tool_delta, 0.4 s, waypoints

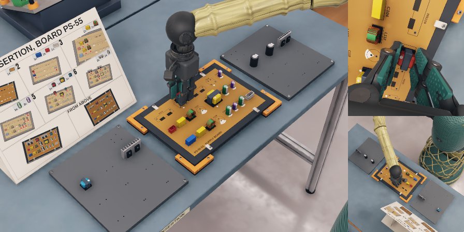R 23 1043 1080, 0 100 0, -70 0 72, 26. Camera 1102, 0 72 69, 100 0 0

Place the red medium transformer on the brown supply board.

R501501503500500500474
